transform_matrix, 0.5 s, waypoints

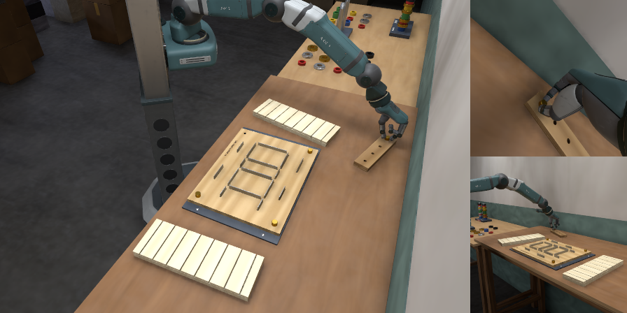R 646 -497 33, 0 -1 -100, 75 -66 1, 3, tips 15 33 124, 16 58 125, 6 44 71. Base. Camera -76 -1279 769, 17 73 -66, 97 -23 0
matrix: 0.660 0.751 0.004 0.646 0.751 -0.660 -0.006 -0.497 -0.002 0.007 -1.000 0.033; gripper: 0.003; thumb: 0.015 0.033 0.124; index: 0.016 0.058 0.125; middle: 0.006 0.044 0.071
base: 0.000 0.000 0.000

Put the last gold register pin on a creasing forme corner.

matrix: 0.660 0.751 0.004 0.646 0.751 -0.660 -0.006 -0.497 -0.002 0.007 -1.000 0.039; gripper: 0.000; thumb: 0.017 0.049 0.117; index: 0.019 0.041 0.118; middle: 0.006 0.044 0.066
